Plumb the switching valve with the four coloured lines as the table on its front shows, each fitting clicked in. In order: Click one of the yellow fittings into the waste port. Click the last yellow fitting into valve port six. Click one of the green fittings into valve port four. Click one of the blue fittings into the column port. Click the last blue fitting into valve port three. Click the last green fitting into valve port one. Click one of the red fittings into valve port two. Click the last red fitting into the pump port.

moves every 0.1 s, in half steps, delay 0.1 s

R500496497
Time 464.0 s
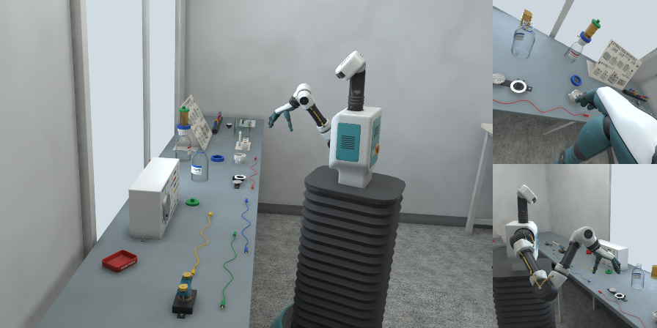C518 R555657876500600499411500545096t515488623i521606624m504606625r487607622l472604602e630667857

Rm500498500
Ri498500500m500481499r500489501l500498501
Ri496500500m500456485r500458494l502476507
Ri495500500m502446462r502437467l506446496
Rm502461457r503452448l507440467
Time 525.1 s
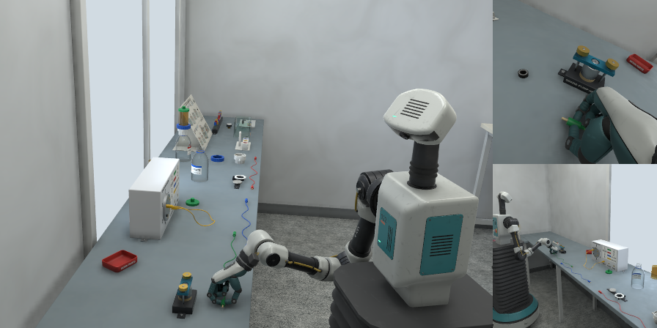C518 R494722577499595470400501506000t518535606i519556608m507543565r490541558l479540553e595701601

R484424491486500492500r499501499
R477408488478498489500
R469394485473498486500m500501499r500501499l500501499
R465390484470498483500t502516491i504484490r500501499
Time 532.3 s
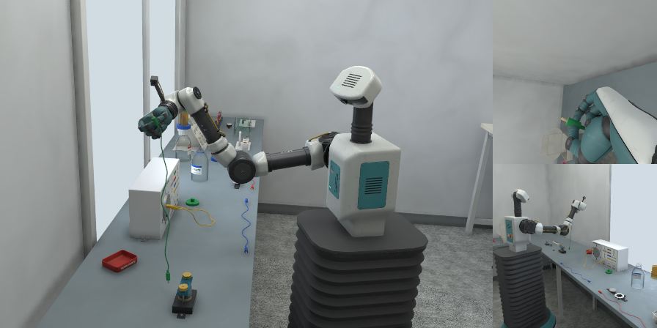C518 R440589602535486408422550462000t518535606i519556608m507545562r490543555l478542550e504639659

hold
hold
hold
hold
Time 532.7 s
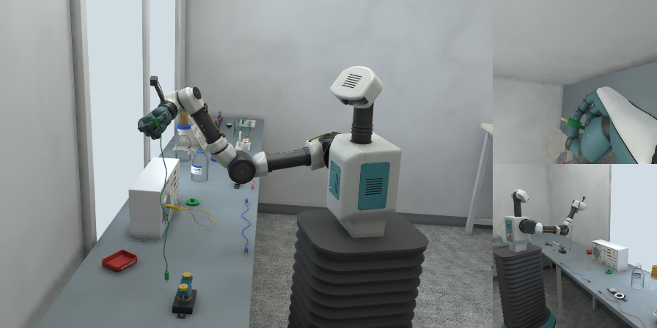C518 R440589602535486408422550462000t518535606i519556608m507545562r490543555l478542550e504639660

hold
hold
hold
hold
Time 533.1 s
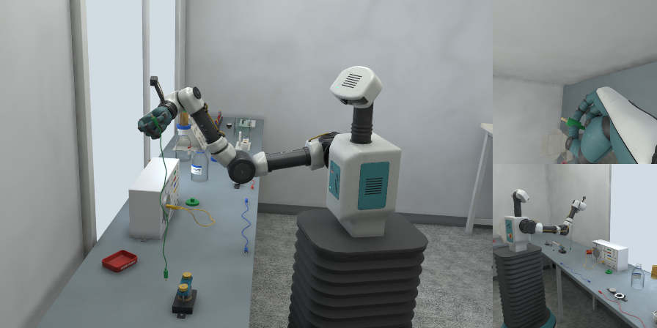C518 R439590602535486408422550462000t518535606i519556608m507545562r490543555l478542550e504639660

hold
hold
hold
hold
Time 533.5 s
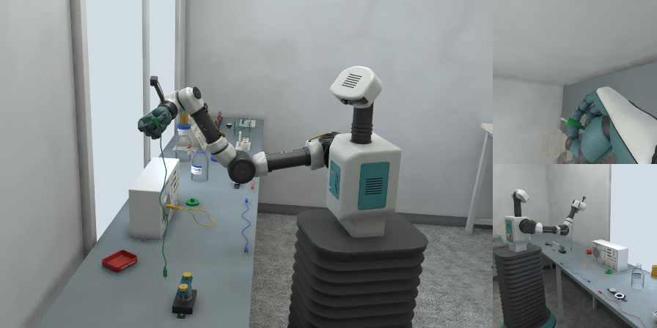C518 R439589602535486408422550462000t518535606i519556608m507545562r490543555l478542550e504639660

hold
hold
hold
hold
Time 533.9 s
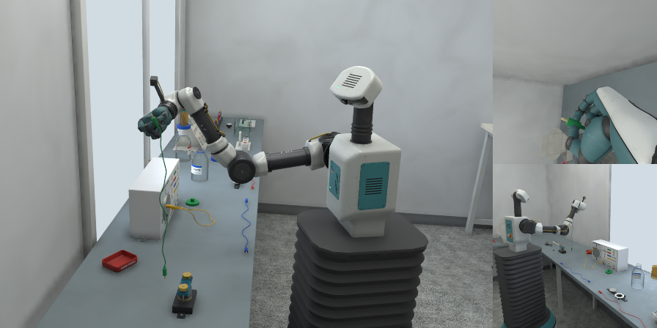C518 R439589602535486408422550462000t518535606i519556608m507545562r490543555l478542550e504639660

hold
hold
hold
hold
